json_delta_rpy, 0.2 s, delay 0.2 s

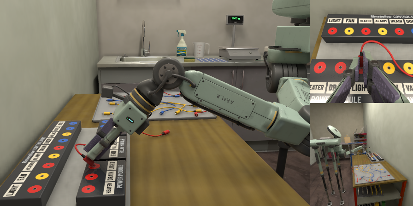R 851 307 82, 69 0 -73, 0 -100 0, 6. Base. Camera 768 894 357, -9 -96 -27, -100 9 0

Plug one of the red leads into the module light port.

{"arm": {"position": {"x": 0.0, "y": -0.1, "z": -7.3}, "grip": 0.07}}
